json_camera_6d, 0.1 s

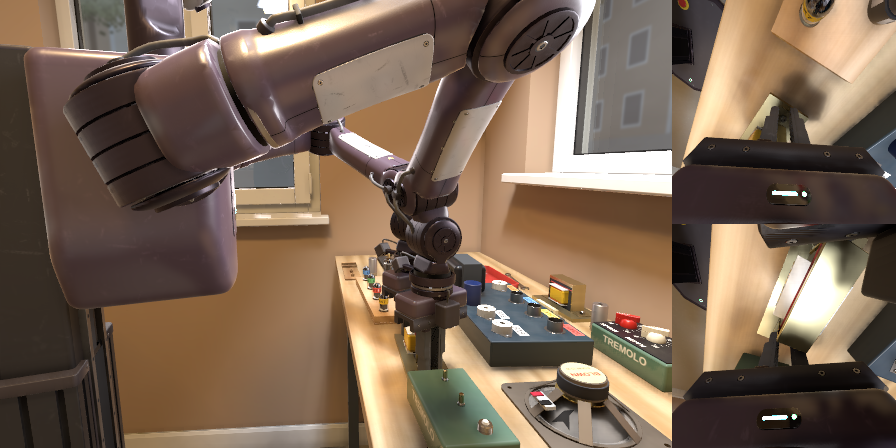R 152 225 593, 2 99 15, 88 -9 48, 15. L 148 206 717, 2 99 16, 88 -9 47, 15. Base. Camera 338, -2 -99 -15
{"right": {"position": [0.152, 0.225, 0.593], "rotation": [-0.483, -0.122, 0.867, 0.875, -0.088, 0.475], "gripper": 0.015}, "left": {"position": [0.148, 0.206, 0.717], "rotation": [-0.483, -0.130, 0.866, 0.876, -0.092, 0.474], "gripper": 0.015}, "base": [0.000, 0.000, 0.000]}

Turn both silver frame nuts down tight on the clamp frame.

{"right": {"position": [0.152, 0.224, 0.593], "rotation": [-0.421, -0.129, 0.898, 0.907, -0.078, 0.414], "gripper": 0.000}, "left": {"position": [0.148, 0.205, 0.717], "rotation": [-0.420, -0.136, 0.897, 0.907, -0.082, 0.413], "gripper": 0.000}, "base": [0.000, 0.000, 0.000]}
